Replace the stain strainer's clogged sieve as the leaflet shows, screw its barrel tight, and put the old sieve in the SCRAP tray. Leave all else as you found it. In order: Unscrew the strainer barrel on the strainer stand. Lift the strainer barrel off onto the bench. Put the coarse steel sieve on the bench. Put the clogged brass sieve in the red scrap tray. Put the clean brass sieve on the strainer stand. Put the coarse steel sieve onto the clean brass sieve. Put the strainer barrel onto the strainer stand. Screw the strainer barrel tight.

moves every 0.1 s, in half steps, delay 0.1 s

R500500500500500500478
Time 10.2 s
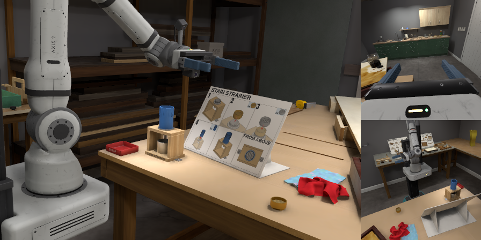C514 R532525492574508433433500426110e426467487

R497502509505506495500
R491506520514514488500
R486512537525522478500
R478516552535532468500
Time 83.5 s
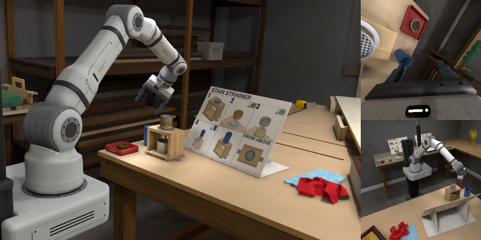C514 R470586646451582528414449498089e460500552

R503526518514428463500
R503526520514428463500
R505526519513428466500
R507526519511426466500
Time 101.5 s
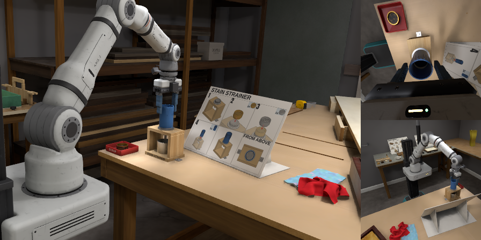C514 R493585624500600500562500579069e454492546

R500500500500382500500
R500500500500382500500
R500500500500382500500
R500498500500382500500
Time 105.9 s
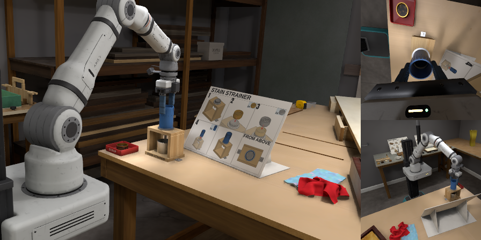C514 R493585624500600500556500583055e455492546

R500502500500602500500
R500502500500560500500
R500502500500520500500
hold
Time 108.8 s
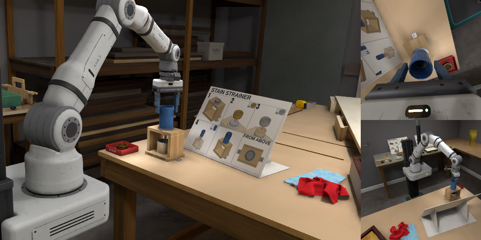C514 R493586624500600500418500442069e454492546

R500498500500382500500
R500500500500384500500
R500500498500396500460
R500500498500438500460
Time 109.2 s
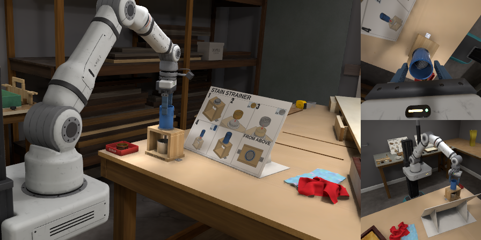C514 R493586624500600500492500400069e455492546

R500498500500478498460
R500500500500496498460
R498500500500500500460
R500500500500502500490
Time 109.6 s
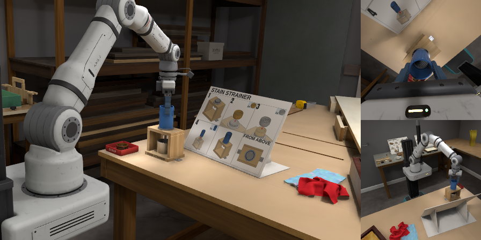C514 R493585624500600500511500401055e454492546

R500500500500512500490
R500500500500554500490
R500500500500594500500
R500500500500612500500
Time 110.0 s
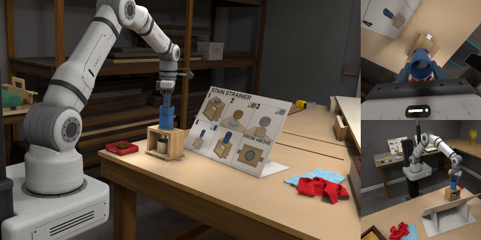C514 R493586624500600500493500400055e454492546

R500502500502614500500
R500502500502614500500
R500502500502616500500
R500502500502616500500
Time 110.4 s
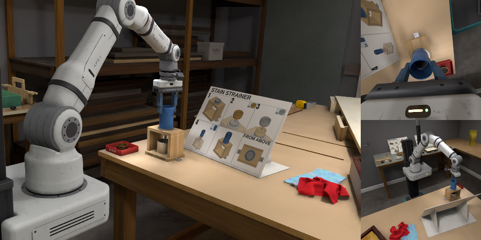C514 R493586624500600499414500449055e455492546

R500502500502616500500
R500502500502616500500
R500502500502614500500
R500502500500614500500
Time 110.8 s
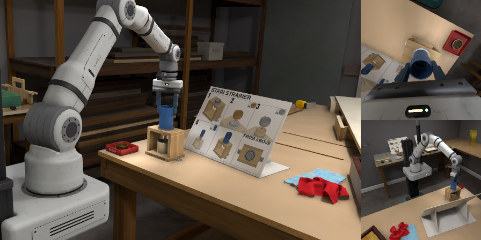C514 R493586624500600500406500534055e455492546

R500502500500616500500
R500502500500616500500
R500502500500614500500
R500502500500614500500
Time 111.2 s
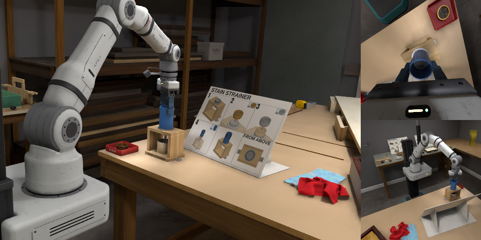C514 R492586624500600500465500594055e455492546

R500502500500616500500
R500502500500616500500
R500502500500614500500
R500502500500614500500
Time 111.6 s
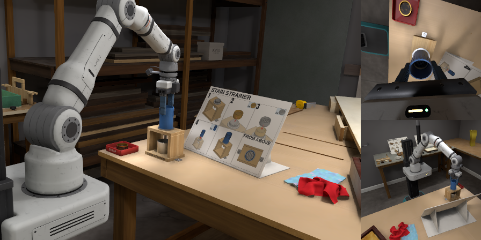C514 R493586624500600500550500587055e455492546

R500502500500612500500
R500502500500600500500
R500502500500586500500
R500502500500568500500
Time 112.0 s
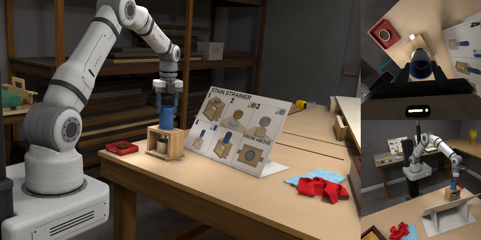C514 R493586624500600500596500526055e455492546

R500502500500552500500
R500502498500544500500
R500500498500536500500
R500500500500522500500
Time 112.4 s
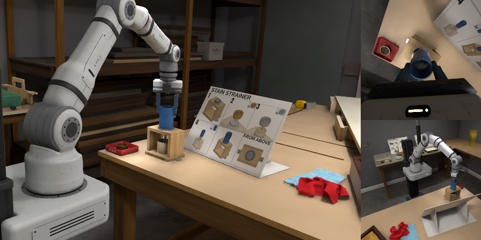C514 R493586624500600500600500490056e455492546

hold
hold
R500500500500514500500
R500500500500522500500
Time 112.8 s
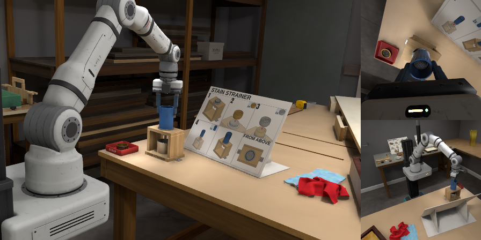C514 R493586624500600500599500484056e455492546

R500500500500516500500
R500500500500508500500
hold
hold
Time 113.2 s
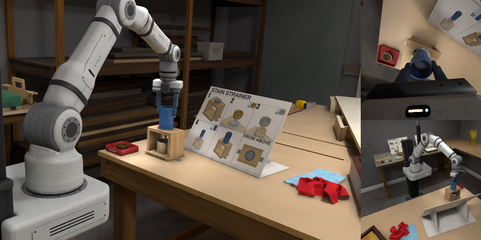C514 R493586624500600500597500474055e455492546

R500500500500502500515
hold
hold
hold
R500496500500500500540
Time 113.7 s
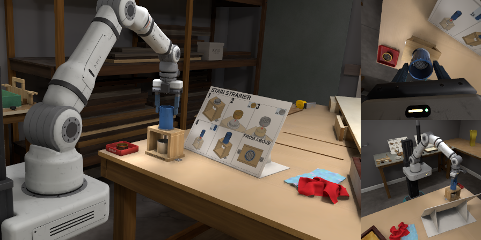C514 R493586624500600500597500474070e455492546

R500476500
R500450500
R500426498
R498414498
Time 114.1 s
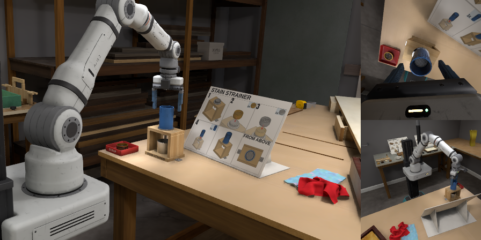C514 R493581624500600500597500474097e454491545

R498422500
R500444500
R500470500500500500500
hold
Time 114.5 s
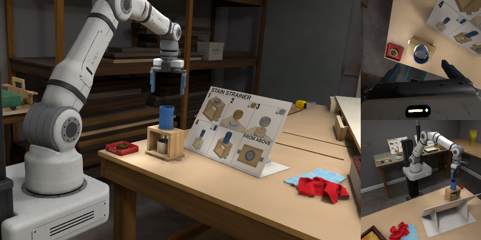C514 R492565624500600500597500474110e452488542

hold
hold
hold
hold
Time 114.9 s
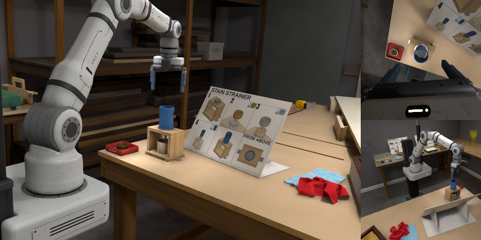C514 R492564624500600500597500474110e452488541

hold
hold
hold
hold
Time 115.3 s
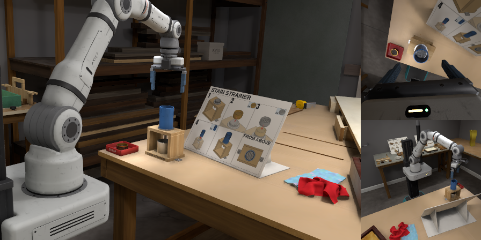C514 R492564624500600500597500474110e452488541

hold
hold
hold
hold
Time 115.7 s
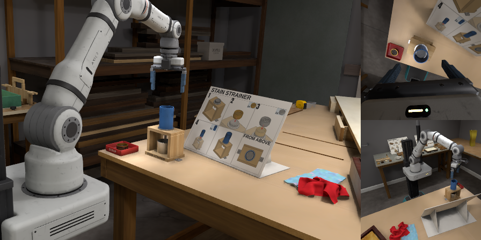C514 R492564624500600500597500474110e452488541

done
